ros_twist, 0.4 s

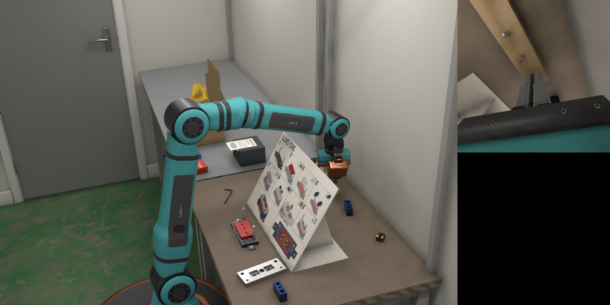R 652 259 60, 0 0 -100, 100 2 0, 5. Base. Camera 360 -1512 1108, -4 89 -46, 100 1 -6

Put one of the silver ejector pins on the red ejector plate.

twist: {linear: {x: -0.009, y: 0.005, z: 0.142}, angular: {x: 0.00, y: 0.00, z: 0.00}}
gripper: {position: 0.000}
cmd_vel: {linear: {x: 0.000, y: 0.000}, angular: {z: 0.000}}
